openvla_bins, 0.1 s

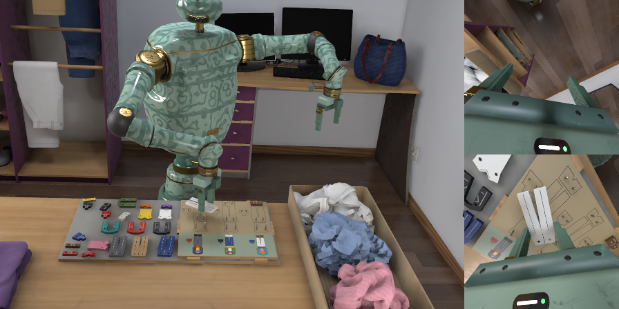R -89 170 1860, -7 90 43, 49 -35 80, 47. L 376 -121 2146, -6 90 44, 71 -27 65, 110. Base. Camera 1042, 6 -90 -43

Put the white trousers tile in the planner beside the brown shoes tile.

152 128 131 125 157 142 98 128 128 128 128 128 128 255 128 128 128
